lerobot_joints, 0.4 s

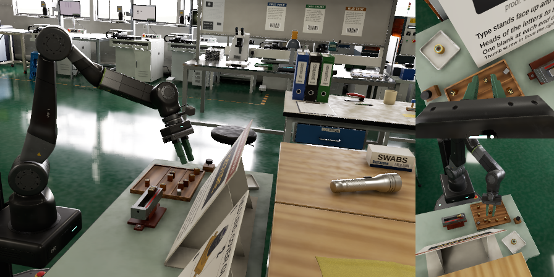R joints -29 20 91 -27 54 64, 561 115 107, 43 -18 -89, -38 -92 1, 26. Torso joints 255. Camera 833 -1041 577, -17 93 -32, 98 19 6
{"j1.pos": -28.6, "j2.pos": 20.3, "j3.pos": 91.1, "j4.pos": -26.8, "j5.pos": 53.8, "j6.pos": 64.4, "grip.pos": 24, "t1.pos": 254.6}

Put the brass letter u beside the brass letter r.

{"j1.pos": -34.8, "j2.pos": 30.9, "j3.pos": 82.8, "j4.pos": -30.5, "j5.pos": 66.7, "j6.pos": 96.6, "grip.pos": 24, "t1.pos": 254.6}
